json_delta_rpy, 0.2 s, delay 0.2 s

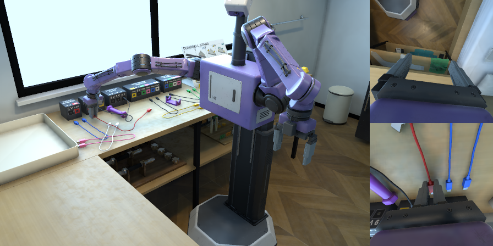R 477 -655 32, 2 -20 -98, 99 12 0, 15. L 330 485 278, 0 0 -100, 0 100 0, 94. Base. Camera 1117 931 801, -57 -69 -45, -77 63 0

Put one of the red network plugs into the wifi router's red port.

{"right": {"position": {"x": -12.9, "y": -14.7, "z": 3.0}, "rotation": {"roll": -2.1, "pitch": -0.2, "yaw": -3.8}, "grip": 0.00}}
